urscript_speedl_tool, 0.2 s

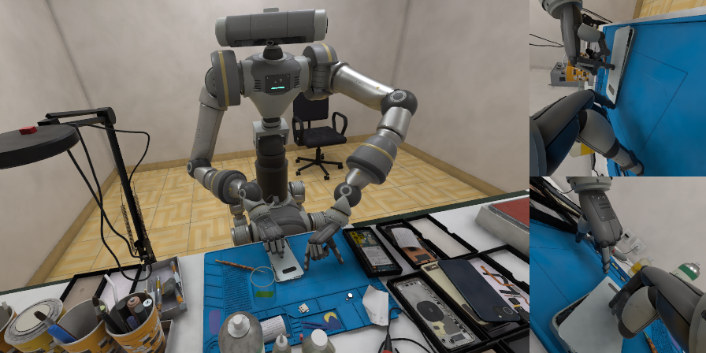R 16 534 485, 17 93 -33, 43 -37 -82, 0, tips 17 37 68, 15 40 104, 5 36 63, -8 34 56, -19 33 50. L 132 533 445, 10 81 -57, 98 0 18, 61, tips 13 10 103, 13 -89 104, 5 -37 62, -8 -34 55, -18 -33 50. Camera 555, -3 49 87, 100 6 0

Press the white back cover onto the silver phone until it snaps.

speedl(in_tool([0.000, 0.000, 0.000, 0.00, 0.00, 0.00]), a=5) # right
rq_move(255) # right
set_thumb([0.000, 0.000, 0.000]) # right
set_index([0.000, 0.000, 0.000]) # right
set_middle([0.000, 0.000, 0.000]) # right
set_ring([0.000, 0.000, 0.000]) # right
set_little([0.000, 0.000, 0.000]) # right
speedl(in_tool([0.004, -0.001, 0.011, 0.00, 0.00, 0.00]), a=5) # left
rq_move(63) # left
set_thumb([0.000, 0.000, 0.000]) # left
set_index([0.000, 0.000, 0.000]) # left
set_middle([0.000, 0.000, 0.000]) # left
set_ring([0.000, 0.000, 0.000]) # left
set_little([0.000, 0.000, 0.000]) # left
